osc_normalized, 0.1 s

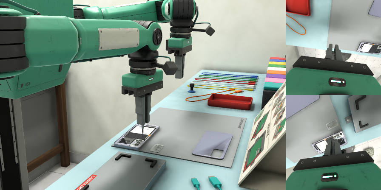R 512 -85 68, 0 0 -100, -25 -97 0, 8. L 521 199 131, -1 0 -100, -1 -100 0, 8. Base. Camera 807 -786 337, -38 89 -26, 92 39 0

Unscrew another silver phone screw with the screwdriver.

[0.001, -0.001, 0.003, 0.000, 0.000, -0.324, 1.00, 0.000, 0.000, 0.000, 0.000, 0.000, 0.000, 0.83, 0.000, 0.000, 0.000]
